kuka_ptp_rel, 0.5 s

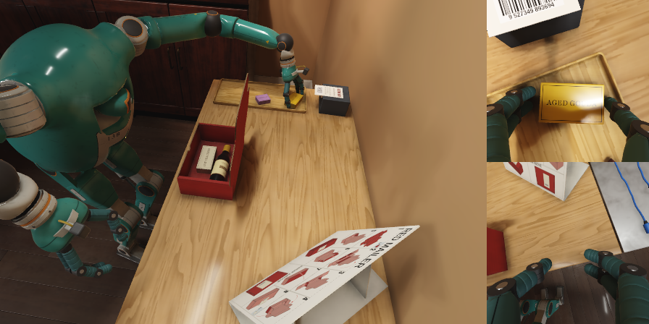R joints 127 125 -92 124 -77 66 -60, 438 -414 975, 43 14 -89, -3 -99 -17, 45, tips 0 -31 146, 12 31 147, -12 31 147. L joints 81 77 -55 63 -88 64 -100, 652 486 803, 34 -8 -94, -24 -97 -1, 98, tips 0 60 146, 12 -53 147, -12 -58 146. Torso joints 384. Base. Camera 747 -567 1499, -19 65 -73, 95 31 3

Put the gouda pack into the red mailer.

R: GRIP(45.6)
L: GRIP(92.9)
L: SET_index({index_x 0.0, index_y 7.8, index_z -0.1})
L: SET_middle({middle_x 0.0, middle_y -3.3, middle_z -0.1})
